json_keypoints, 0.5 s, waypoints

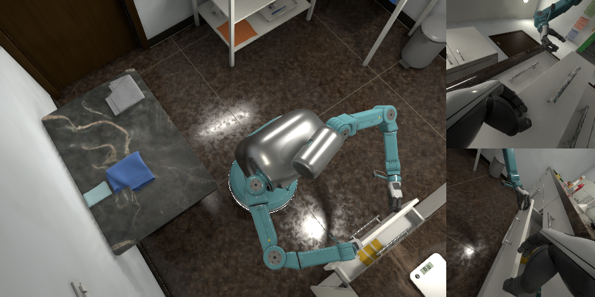R 596 -38 792, 3 -15 -99, 25 96 -13, 60, tips 15 9 125, 21 84 125, 4 84 125. L 597 321 684, 61 -45 -65, -52 40 -76, 13, tips 15 -33 124, 21 -61 126, 4 -61 125. Base. Camera 409 -541 2409, -32 19 -93, 58 82 -3
{"right": {"points": [592.3, -20.6, 910.8, 586.2, -76.4, 797.5, 606.0, 0.2, 786.8], "thumb": [15.3, 9.3, 124.6], "index": [20.7, 83.8, 125.2], "middle": [3.9, 84.3, 125.3]}, "left": {"points": [524.4, 374.8, 762.1, 588.6, 327.0, 671.1, 605.8, 314.0, 696.0], "thumb": [15.4, -33.0, 124.3], "index": [20.9, -61.0, 125.6], "middle": [3.7, -60.9, 125.0]}, "base": [0.0, 0.0, 0.000]}

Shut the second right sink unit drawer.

{"right": {"points": [592.7, -20.6, 910.5, 586.4, -76.6, 797.2, 606.3, 0.4, 786.5], "thumb": [15.4, 9.0, 124.6], "index": [20.6, 84.0, 125.2], "middle": [3.9, 84.2, 125.3]}, "left": {"points": [561.0, 374.4, 757.1, 628.5, 327.7, 668.0, 646.0, 315.6, 693.8], "thumb": [15.4, -32.9, 124.3], "index": [21.1, -61.3, 124.8], "middle": [3.7, -61.9, 125.9]}, "base": [-0.2, 0.1, 0.000]}
